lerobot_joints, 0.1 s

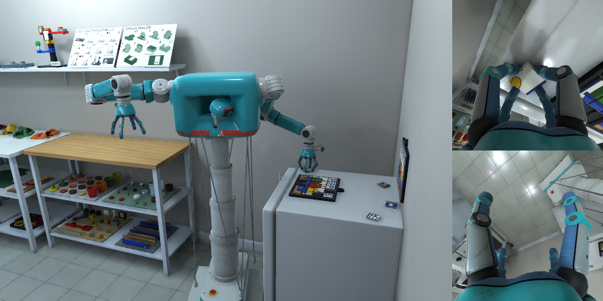R joints 48 82 -28 128 101 -103 -33, 334 -349 365, 0 0 -100, 0 100 0, 126, tips 0 -73 123, 72 0 123, 0 72 123, -72 0 123. L joints -64 -6 41 118 -138 74 7, -134 471 16, 0 0 -100, 38 93 0, 41, tips 0 26 123, 27 0 123, 0 -28 123, -28 0 123. Torso joints 623. Base. Camera 1764 307 756, -94 -15 -31, -14 99 -4
{"right_j1.pos": 48.2, "right_j2.pos": 82.4, "right_j3.pos": -28.2, "right_j4.pos": 127.7, "right_j5.pos": 100.8, "right_j6.pos": -103.5, "right_j7.pos": -32.9, "right_grip.pos": 100, "right_thumb_x.pos": 0.0, "right_thumb_y.pos": -72.6, "right_thumb_z.pos": 123.2, "right_index_x.pos": 72.4, "right_index_y.pos": 0.0, "right_index_z.pos": 123.3, "right_middle_x.pos": 0.0, "right_middle_y.pos": 72.4, "right_middle_z.pos": 123.3, "right_ring_x.pos": -72.4, "right_ring_y.pos": 0.0, "right_ring_z.pos": 123.3, "left_j1.pos": -63.7, "left_j2.pos": -5.8, "left_j3.pos": 41.4, "left_j4.pos": 118.0, "left_j5.pos": -137.6, "left_j6.pos": 74.2, "left_j7.pos": 7.3, "left_grip.pos": 33, "left_thumb_x.pos": 0.0, "left_thumb_y.pos": 26.3, "left_thumb_z.pos": 123.1, "left_index_x.pos": 26.7, "left_index_y.pos": 0.0, "left_index_z.pos": 123.0, "left_middle_x.pos": 0.0, "left_middle_y.pos": -28.5, "left_middle_z.pos": 122.7, "left_ring_x.pos": -28.1, "left_ring_y.pos": 0.0, "left_ring_z.pos": 122.9, "t1.pos": 623.0, "forward.pos": 0.0, "left.pos": 0.0, "turn_left.pos": 0.0}

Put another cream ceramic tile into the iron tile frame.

{"right_j1.pos": 48.3, "right_j2.pos": 82.4, "right_j3.pos": -28.2, "right_j4.pos": 127.6, "right_j5.pos": 100.8, "right_j6.pos": -103.5, "right_j7.pos": -32.8, "right_grip.pos": 100, "right_thumb_x.pos": 0.0, "right_thumb_y.pos": -72.5, "right_thumb_z.pos": 123.2, "right_index_x.pos": 72.3, "right_index_y.pos": 0.0, "right_index_z.pos": 123.3, "right_middle_x.pos": 0.0, "right_middle_y.pos": 72.3, "right_middle_z.pos": 123.3, "right_ring_x.pos": -72.3, "right_ring_y.pos": 0.0, "right_ring_z.pos": 123.3, "left_j1.pos": -64.3, "left_j2.pos": -5.3, "left_j3.pos": 41.9, "left_j4.pos": 121.4, "left_j5.pos": -137.2, "left_j6.pos": 76.8, "left_j7.pos": 9.5, "left_grip.pos": 20, "left_thumb_x.pos": 0.0, "left_thumb_y.pos": 14.3, "left_thumb_z.pos": 119.1, "left_index_x.pos": 11.2, "left_index_y.pos": 0.0, "left_index_z.pos": 117.4, "left_middle_x.pos": 0.0, "left_middle_y.pos": -11.5, "left_middle_z.pos": 116.7, "left_ring_x.pos": -11.1, "left_ring_y.pos": 0.0, "left_ring_z.pos": 116.9, "t1.pos": 623.1, "forward.pos": 0.0, "left.pos": 0.0, "turn_left.pos": 0.0}
